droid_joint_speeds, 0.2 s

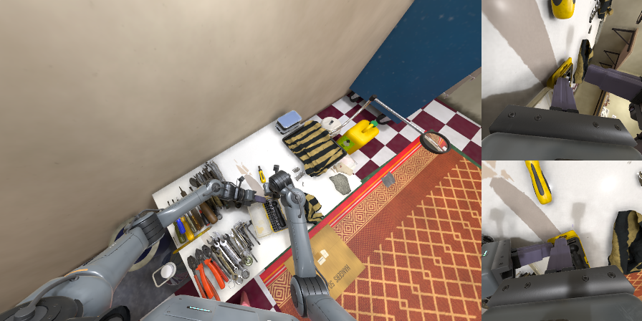R joints 2 -4 -11 93 -31 -97 -152, 421 -116 75, 0 0 -100, 23 -97 0, 0. L joints 22 16 -56 65 -42 7 -85, 390 -84 35, 3 -88 -48, 1 -48 88, 0. Torso joints 140. Base. Camera 220 8 881, 41 6 -91, 14 -99 0

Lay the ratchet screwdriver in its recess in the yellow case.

[0.57, 0.04, -0.15, -0.68, -0.02, 0.41, 0.01, 0.62, 0.00, 0.00, 0.00, 0.01, 0.00, 0.00, 0.00, 1.00, 0.000, 0.000, 0.000, 0.00]
